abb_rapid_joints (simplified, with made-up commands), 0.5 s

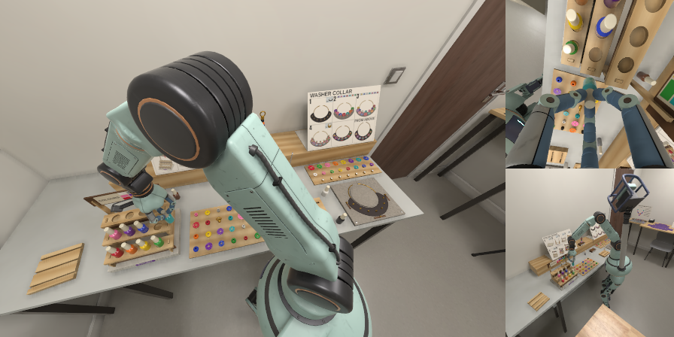R joints -24 26 102 -4 46 70, 451 200 994, 1 -1 -100, 72 -69 1, 12, tips 0 -13 146, 12 7 146, -12 7 146. Torso joints 307. Base. Head -43 49. Camera 26 157 1557, 48 -45 -75, -68 -73 0
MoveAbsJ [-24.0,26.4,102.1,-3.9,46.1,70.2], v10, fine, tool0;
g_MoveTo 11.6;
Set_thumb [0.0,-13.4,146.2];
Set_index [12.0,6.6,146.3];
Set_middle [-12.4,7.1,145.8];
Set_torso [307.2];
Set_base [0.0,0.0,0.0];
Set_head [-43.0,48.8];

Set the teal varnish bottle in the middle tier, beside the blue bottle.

MoveAbsJ [-27.3,33.0,92.3,-3.5,49.3,73.1], v150, fine, tool0;
g_MoveTo 0.0;
Set_thumb [0.0,-5.4,142.2];
Set_index [0.8,0.0,140.2];
Set_middle [-2.3,1.5,139.9];
Set_base [0.0,0.1,0.0];
Set_head [-42.9,48.8];
